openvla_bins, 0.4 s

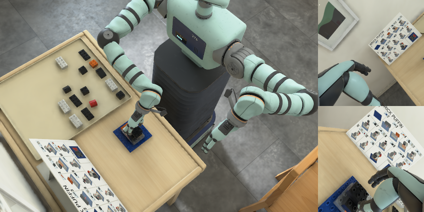R -103 98 1485, -7 45 89, -73 58 -35, 44, tips 12 10 104, 17 67 105, 3 67 105. L 185 114 1158, -7 45 89, 72 -60 36, 81, tips 13 10 103, 18 -89 104, 3 -90 105. Base. Camera 2324, 7 -45 -89

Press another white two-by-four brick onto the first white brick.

128 125 122 128 128 128 142 128 128 128 128 128 128 128 128 128 128 128 128 128 128 128 255 128 128 128 128 128 128 128 128 128 128 128 128
